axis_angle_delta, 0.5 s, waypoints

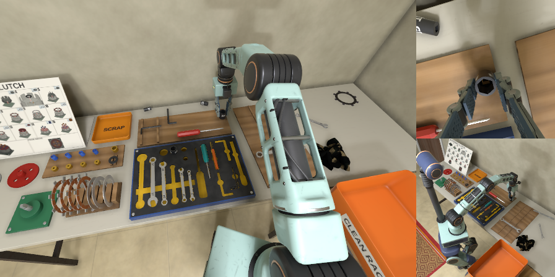R 631 279 47, 0 -1 -100, 47 -88 1, 33. Base. Camera -9 157 679, 58 18 -80, 30 -96 0

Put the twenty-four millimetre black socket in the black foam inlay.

position: -0.1 0.5 2.5; rotation: 0.41 -0.01 -0.91 0.9; gripper: 2.3
base: 0.0 0.0 0.0
